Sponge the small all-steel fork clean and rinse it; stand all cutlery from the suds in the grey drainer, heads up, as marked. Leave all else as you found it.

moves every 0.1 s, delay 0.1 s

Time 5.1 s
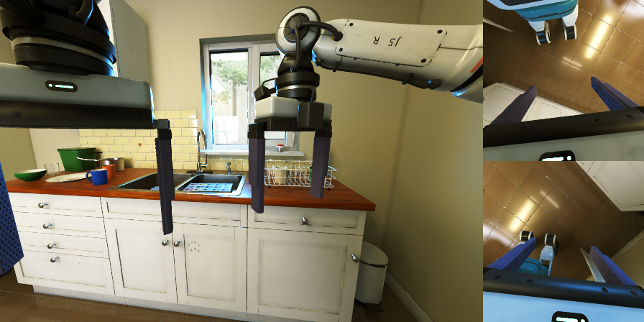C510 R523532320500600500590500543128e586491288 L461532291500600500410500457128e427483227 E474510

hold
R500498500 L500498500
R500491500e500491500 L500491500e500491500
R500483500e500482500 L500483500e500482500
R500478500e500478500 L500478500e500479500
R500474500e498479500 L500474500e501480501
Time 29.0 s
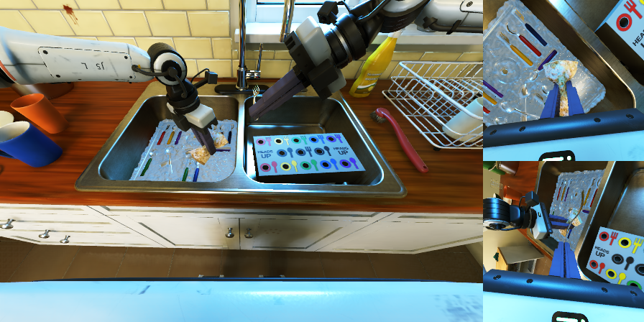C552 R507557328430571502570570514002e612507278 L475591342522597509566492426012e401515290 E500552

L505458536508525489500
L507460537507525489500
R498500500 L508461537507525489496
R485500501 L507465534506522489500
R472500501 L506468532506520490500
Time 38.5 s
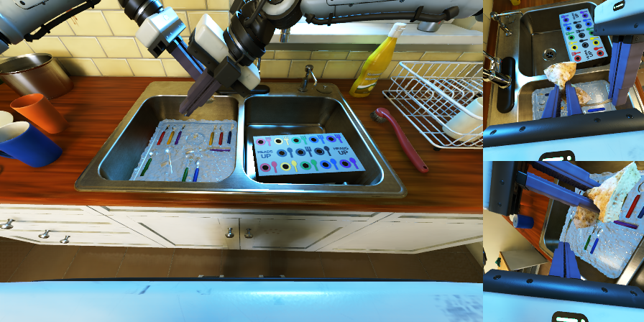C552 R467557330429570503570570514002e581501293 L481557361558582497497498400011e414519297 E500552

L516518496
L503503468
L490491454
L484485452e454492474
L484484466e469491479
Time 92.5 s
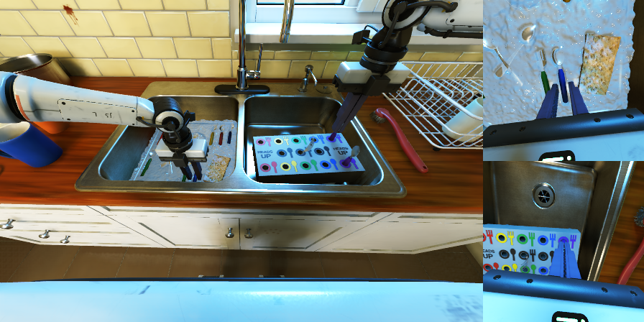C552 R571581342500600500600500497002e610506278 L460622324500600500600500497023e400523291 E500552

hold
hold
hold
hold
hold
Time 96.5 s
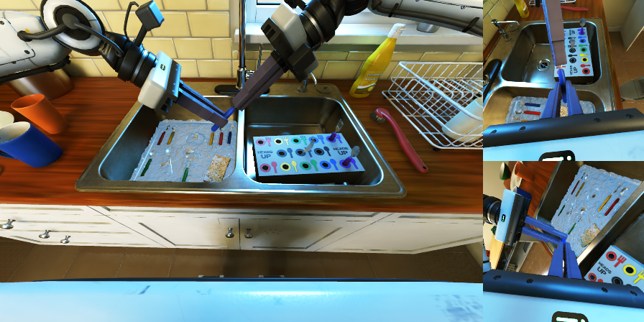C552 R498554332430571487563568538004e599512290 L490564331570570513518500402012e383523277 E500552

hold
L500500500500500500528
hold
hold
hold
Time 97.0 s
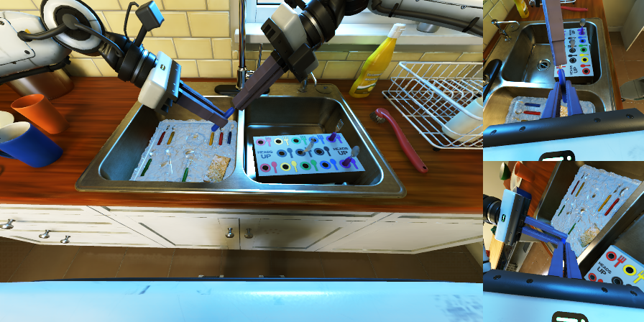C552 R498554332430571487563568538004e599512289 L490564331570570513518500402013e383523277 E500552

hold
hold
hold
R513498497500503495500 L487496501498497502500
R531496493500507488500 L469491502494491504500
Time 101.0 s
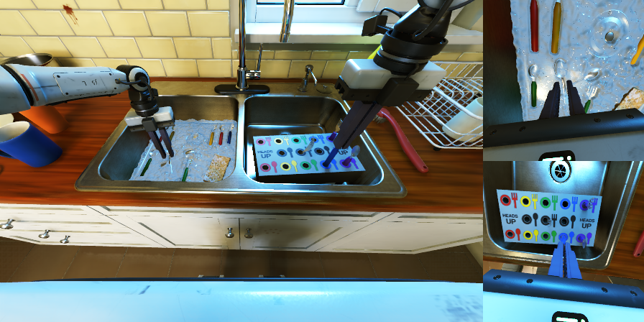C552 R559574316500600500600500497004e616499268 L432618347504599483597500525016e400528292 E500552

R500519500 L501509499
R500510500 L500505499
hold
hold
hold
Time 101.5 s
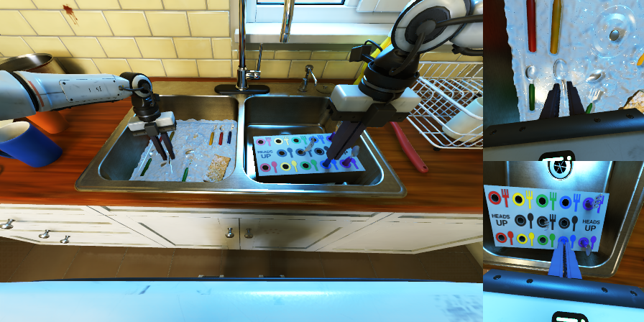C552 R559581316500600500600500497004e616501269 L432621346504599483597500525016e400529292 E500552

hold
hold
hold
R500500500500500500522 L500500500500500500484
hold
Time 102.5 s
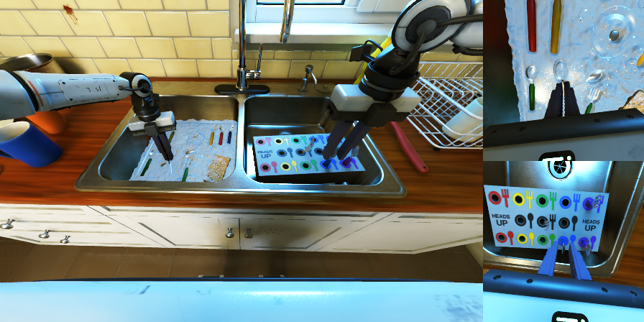C552 R559580316500600500600500497026e616501269 L432621346504599483597500525005e400529292 E500552

R500478500 L501475504502504500500e499485498
R497467501500500501500 L505461506505510500500e497476495
R492465502500499503500 L512455505509520500500e493472490
R484471506499498507500 L519454504513528499500
R474478510498497512500 L526455501514530497500
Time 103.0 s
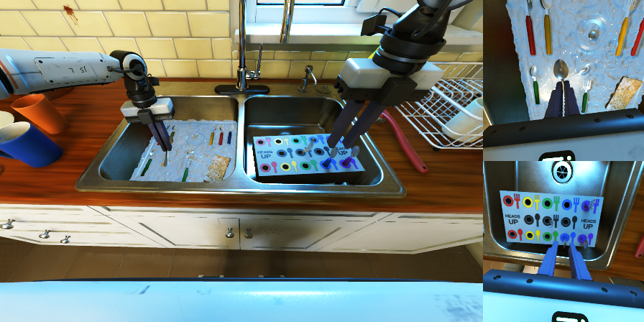C552 R556567317496600500600504498026e615497267 L436604348502600494600498502005e397517288 E500552

R467483512499496515500 L532459496513530495500
R465484514499496516500e494502509 L538465492512529492500
R465484514499496516500 L543469489510528490500
R465484513499496516500 L545470487510528489500
R465483513499496516500 L546471486510528489500
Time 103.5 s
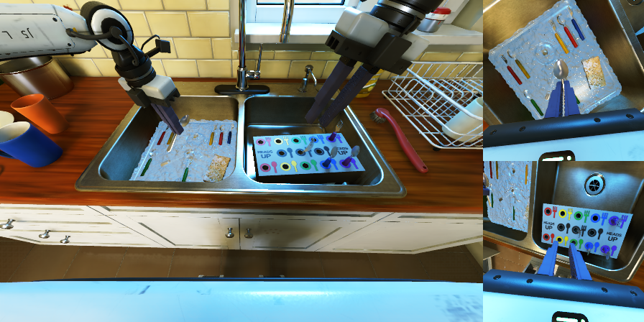C552 R538557324468595496595532505026e611499274 L456583345517597514584493446005e391512282 E500552

R465483513499496516500 L545471485509527489500e498498497
R465483513499497516500 L545471485509527490500
R466482513499497516500e491508513 L546470485510528489500
R466482513499496517500e490508513 L546470484510528489500
R466482513499496517500 L545471483510528489500
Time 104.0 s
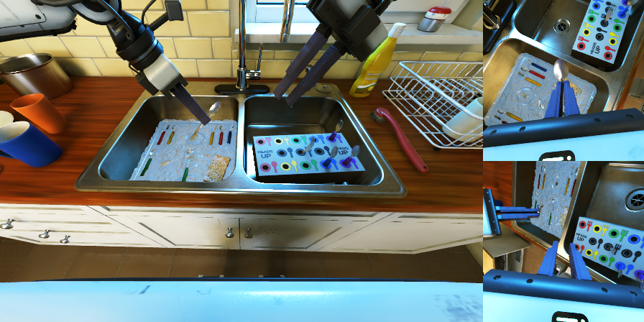C552 R519547331442581490580559510026e605504282 L481566336545588515543494410005e391512282 E500552

R473486511500497513500 L536477486508522491500
R487493505500499506500 L517488493503511495500
R497498501500500502500 L504496499
hold
hold
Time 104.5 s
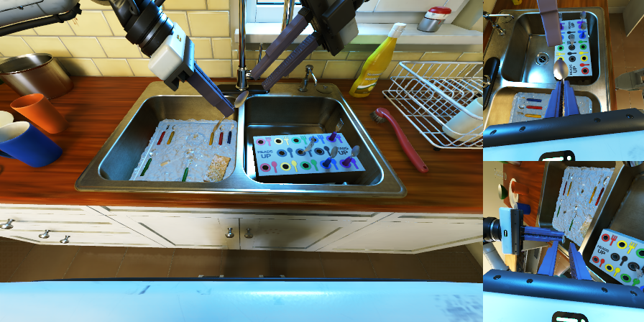C552 R509542335431571487570571513026e602506285 L494558332557582510517500402005e393513284 E500552

hold
hold
hold
hold
hold
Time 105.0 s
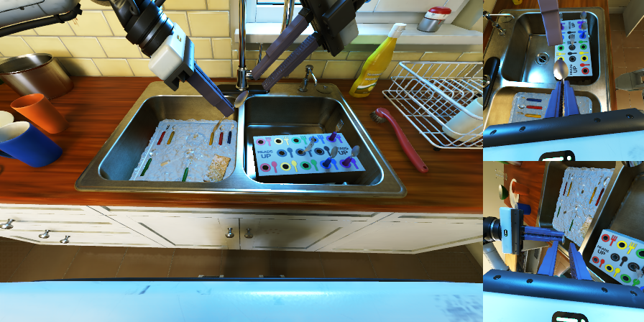C552 R509542335430571487570571513026e602506285 L494558332557582510518499402005e393513284 E500552

hold
hold
hold
hold
hold
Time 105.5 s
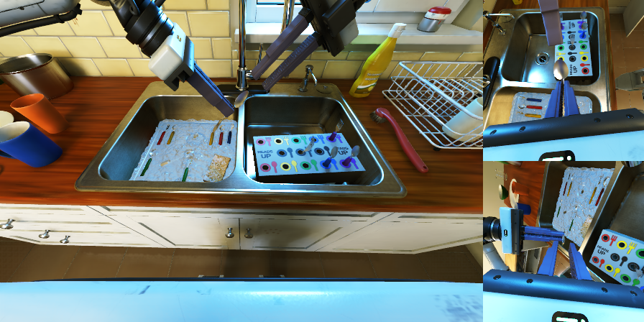C552 R509542335430571487570571513026e602506285 L494558332557582510518499402005e393513284 E500552

hold
hold
R488512497
R477523495
R473528495
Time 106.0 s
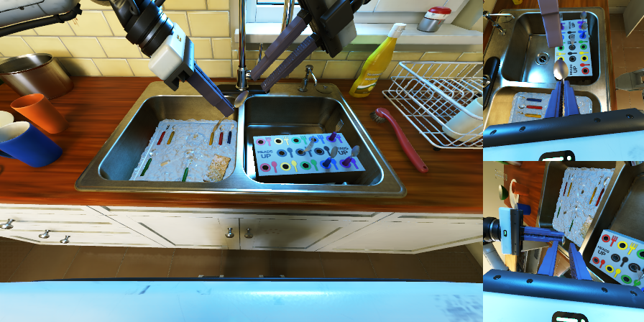C552 R504547334431571487570571513026e601508287 L494558332557582510518499402005e393513284 E500552

R476525496
R485515497e494501504
hold
hold
hold
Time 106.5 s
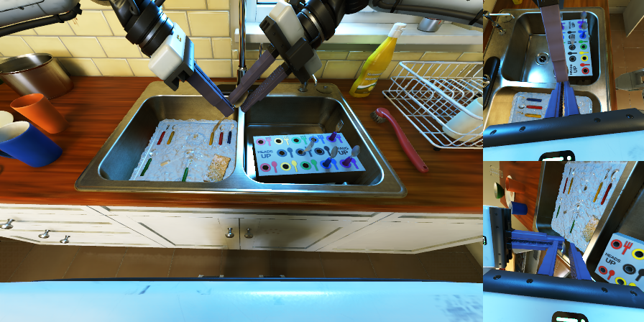C552 R497554332430571487570571513026e598509289 L494558332557582510518499402005e393513284 E500552

hold
R500500500500500500474
hold
hold
hold
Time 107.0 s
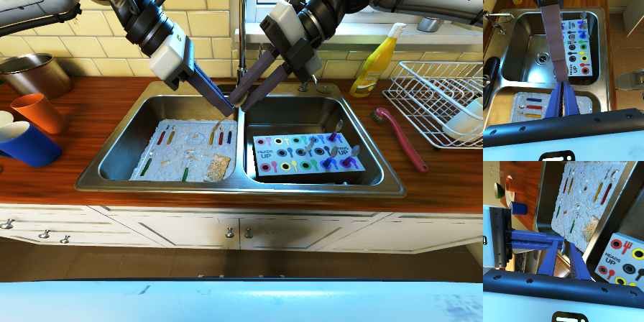C552 R498554332430571487570571513026e598509289 L494558332557582510518499402005e393513284 E500552

hold
hold
hold
hold
hold
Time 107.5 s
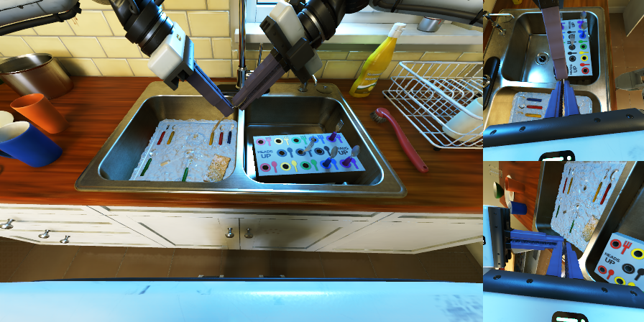C552 R498554332431571487570570513007e598509289 L493558332557582510518500402005e393513284 E500552

L501501500
hold
hold
hold
hold
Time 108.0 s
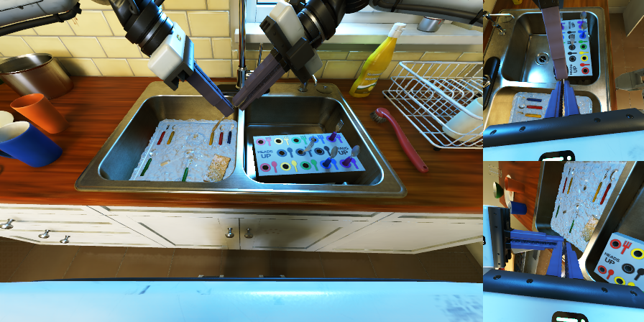C552 R498554332431571487570570513007e598509289 L493558332557582510518500402005e393513284 E500552

hold
L501501500500500500535
hold
hold
hold
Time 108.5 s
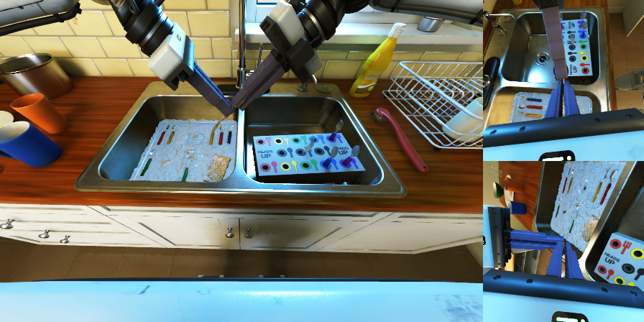C552 R498554332431571487570571513007e598509289 L494558332557582510517500402018e393513284 E500552

hold
hold
R512499499500501496500 L494497503499496501500
R533496498501503490500 L484493509496490502500
R546493497501504486500 L482502517492483502500
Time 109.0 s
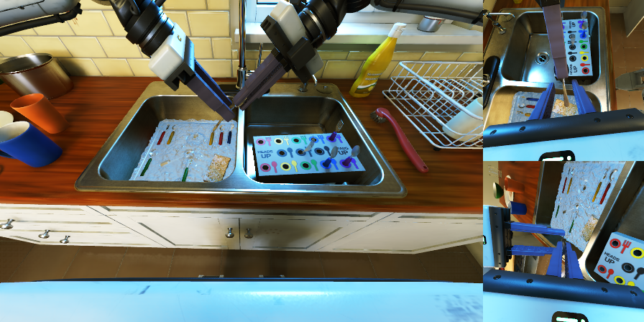C552 R502553332434574488573567512007e601507286 L492557333555583511522498402040e393512283 E500552

R550493497501505484500e511479481 L489522525489478503500
R551494498501505483500e509479481 L494537531488475504500
R551494497501504483500e508483483 L496540532488473504500
R550493496500504483500e506485484 L496539531488473504500
R551493496500505484500e506487485 L495539531488473504500
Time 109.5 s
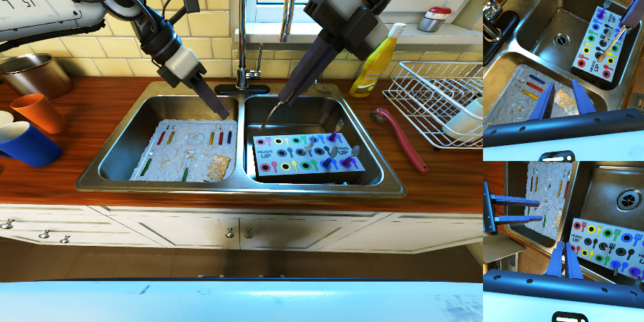C552 R529549330457590496590543506007e607497276 L486572348544589514563481425040e401514290 E500552

R551493497501505484500e506488485 L495539531488473504500
R551492497501504483500e504489486 L496539531488473504500
R546501497501504485500e505494489 L496539530488473504500
R537517498500503488500e508501492 L496539530488473504500
R525533498500502492500e509508497 L499541526490477504500
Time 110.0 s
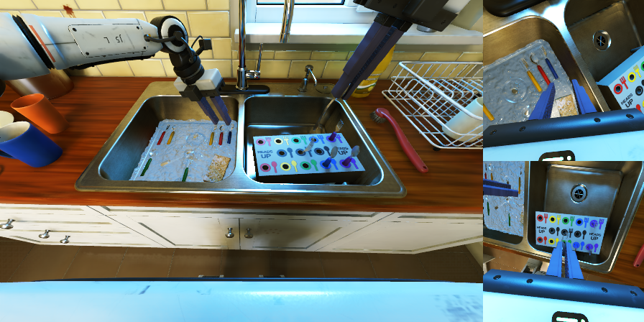C552 R556548329484599500599516498007e611494269 L484594365530595510592474472040e420522300 E500552

R511542499500501496500e509513501 L504544520494484503500
R502535500e506511503 L505535512497491501500
R499516500 L502516505499496500500
hold
hold
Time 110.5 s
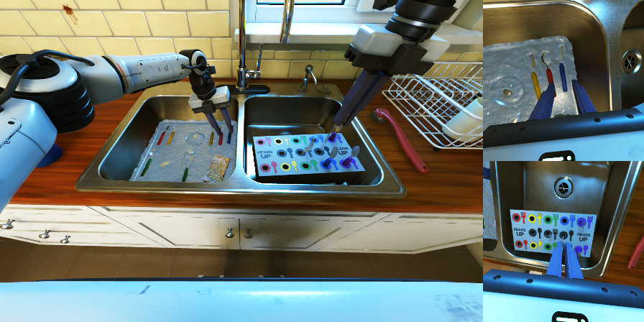C552 R560564328490599500599510497007e614498269 L485610372525597507597475495040e432531303 E500552

L501500500
hold
hold
hold
hold
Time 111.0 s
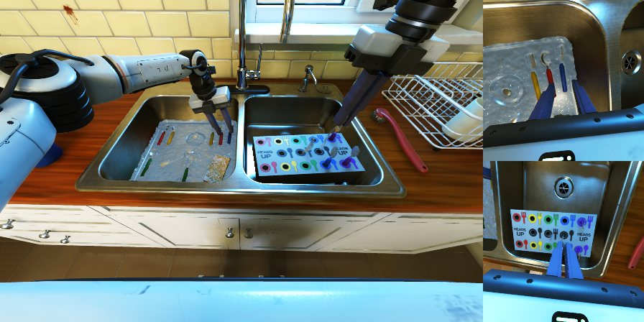C552 R560563328490599500599510497007e614498269 L485610372525597507597475495040e432531303 E500552

R500504499 L502506499500500500483
R500507499 L503511498
R500511500 L504513497
R500515500 L504512498
R500523499 L503511499
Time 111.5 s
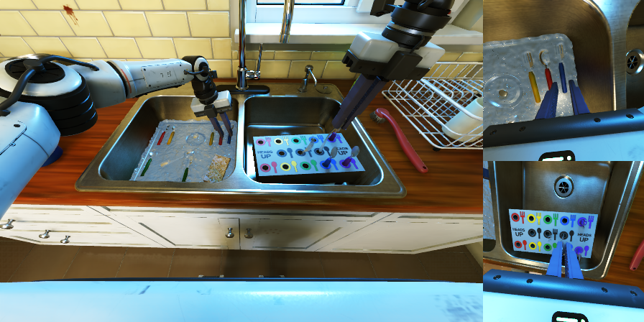C552 R560568328490599500599510497007e615500270 L486616371525597507597475495023e432534303 E500552

R500529500 L502509500
R501531500e502509503 L502508501
R500531500e501507503 L502507501
R500526500e501508504 L502507501
R500519500e503511504 L501507501
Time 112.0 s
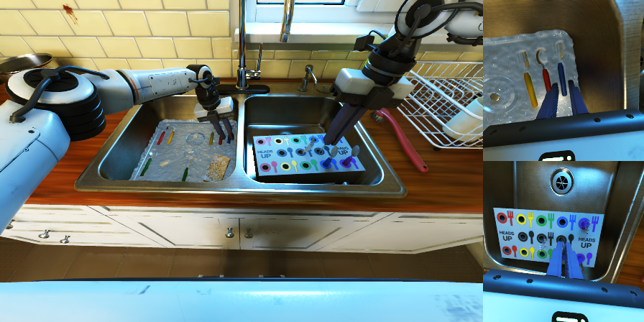C552 R560583328490599500599510497007e616505272 L487619371525597507597475495023e434536303 E500552

R500510500
hold
hold
R500499500500500500519 L501501500500500500477
hold
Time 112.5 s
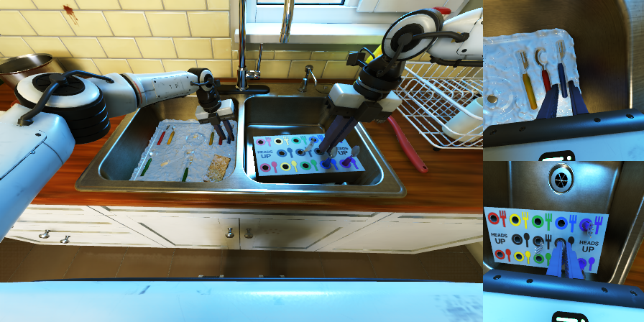C552 R560587328490599500599510497007e616507272 L488621372525597507597475495023e435537303 E500552

hold
hold
hold
hold
R501497500 L499497500
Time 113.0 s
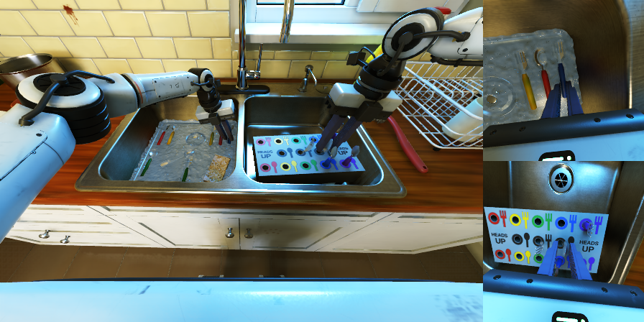C552 R560587328490599500599510497026e616507272 L488621371525597507597475495012e435537303 E500552

R502481500 L494482498501502500500
R502463500 L488465496503505500500
R494458500499500503500 L483456492507511498500
R484463502498500507500 L481453488510518497500
R471471504497501511500e491493506 L482453484512523495500
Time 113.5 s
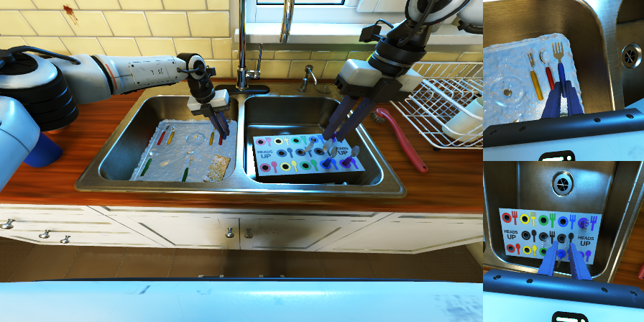C552 R559572328486599499599514497026e616503271 L482605369528595512595475481012e418525300 E500552

R460477505496501514500e488495510 L487454479512526493500
R456479505496501515500e488499512 L496459473512528490500e455492477
R456479505496501516500e489502513 L505465469512530487500
R456478505497501516500 L511469466511530486500
R455478506497501516500 L513472464511530486500
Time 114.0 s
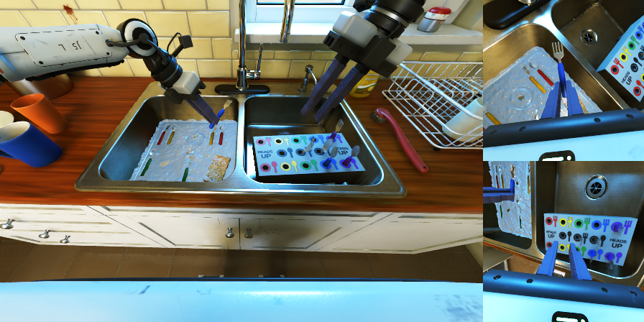C552 R537558331460591493592540493026e609502277 L479582355551585515566472431012e394522287 E500552

R456478506496501516500 L513474463511530485500
R456478505496501516500e488504513 L513474462510530485500
R456477506496501516500e488504511 L512473462510530485500
R458480505497501515500e488507512 L511474464510528486500
R466498501498501509500e492509510 L507485478506517491500
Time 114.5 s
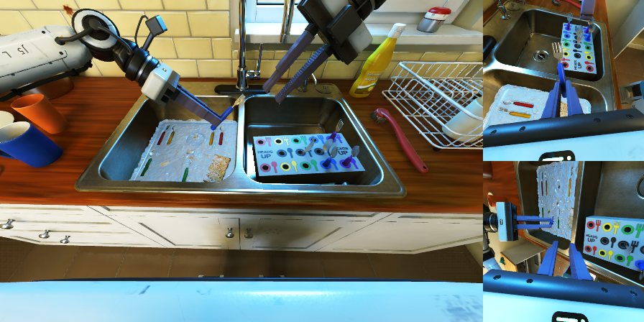C552 R510545334433573487574566487026e602505285 L487566332576564493506482402012e386530281 E500552

R474515498e494506507 L502495493
R477523496500500501500e494506507
R479522496e494506506
R488514498
R496504499
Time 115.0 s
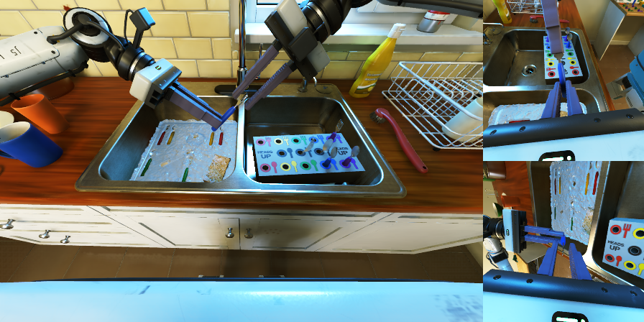C552 R498554333431571487572568487026e598508289 L487565330578562490501483402012e386531281 E500552

hold
hold
L500500500500501500500
R500500500500500500474
L500501500500500500500
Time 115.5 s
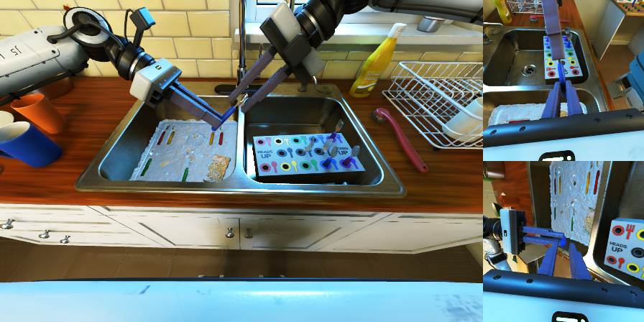C552 R497554332431571487572568487026e598508289 L487565330578562489500483401012e386531281 E500552

hold
L500500500
hold
hold
hold
